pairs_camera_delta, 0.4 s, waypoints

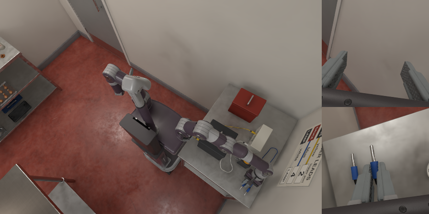R 553 507 1246, -26 67 69, -71 -62 33, 12. L -282 -294 1551, 13 -79 61, 93 -12 -35, 94. Base. Camera 1451, -10 -40 -91

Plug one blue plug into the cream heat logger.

R: position x=+49 y=-99 z=-64 rotation rx=-2.7 ry=-10.0 rz=-16.0 grip=-12 | L: position x=+0 y=+0 z=+0 rotation rx=+0.0 ry=+0.1 rz=+0.0 | base forward=+0 left=+0 turn_left=+0.0
